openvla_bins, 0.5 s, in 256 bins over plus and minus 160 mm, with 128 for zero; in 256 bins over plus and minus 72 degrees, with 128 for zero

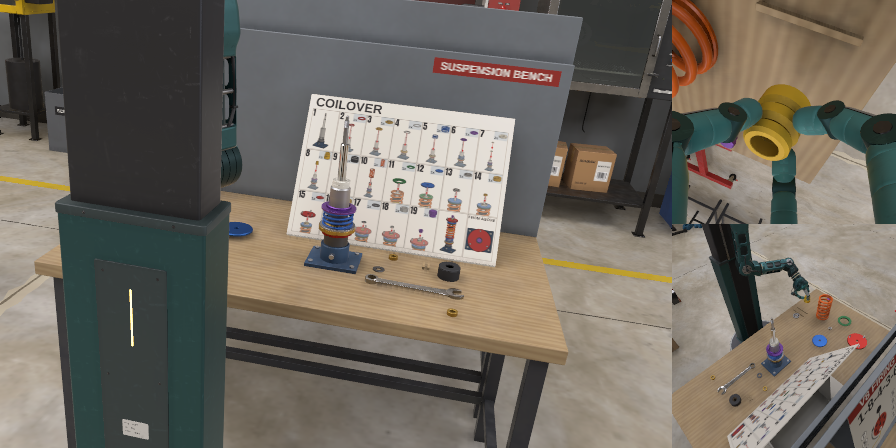R -477 15 1478, -29 72 63, -48 46 -75, 30, tips 0 -26 152, 14 8 148, -23 13 152. Base. Camera 692, 9 -92 -37

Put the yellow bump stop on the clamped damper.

191 55 148 129 142 134 26 128 128 128 128 128 128 128 128 128 128 128 128
